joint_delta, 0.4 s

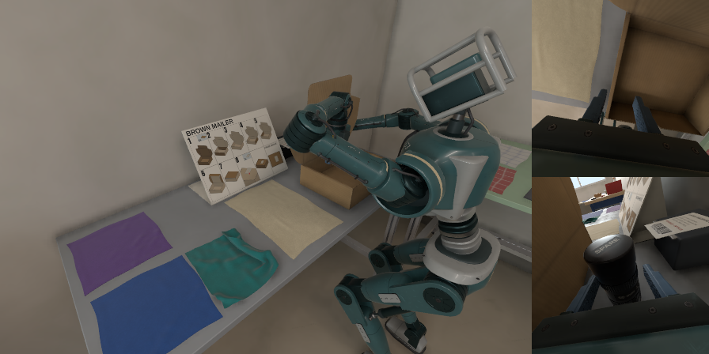R joints 86 37 -103 64 -9 60 -97, 576 -91 54, 0 95 -32, 100 -1 -1, 76. L joints 130 40 -103 119 -57 88 -106, 339 132 170, -1 0 -100, -1 -100 0, 46. Torso joints 267. Base. Camera -164 896 624, 65 -56 -52, -66 -75 -2

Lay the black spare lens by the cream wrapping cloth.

R500500500500500500500490
